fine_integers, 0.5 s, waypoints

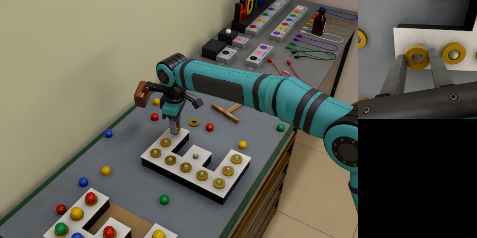R 891 -111 83, 1 0 -100, -33 94 0, 33. Camera 309 613 927, 46 -59 -66, -80 -60 -2
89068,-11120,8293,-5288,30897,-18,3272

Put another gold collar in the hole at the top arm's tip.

89094,-11084,6997,-5183,31008,59,2283
